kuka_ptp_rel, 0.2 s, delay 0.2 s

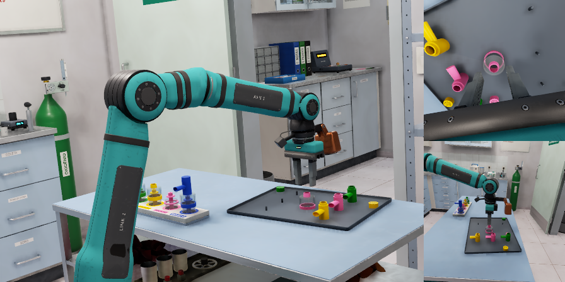R joints 13 12 93 0 75 -8, 756 -155 86, 0 0 -100, 9 100 0, 40. Camera -708 -1081 530, 74 65 -17, 64 -76 -8

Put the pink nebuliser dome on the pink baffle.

; hold
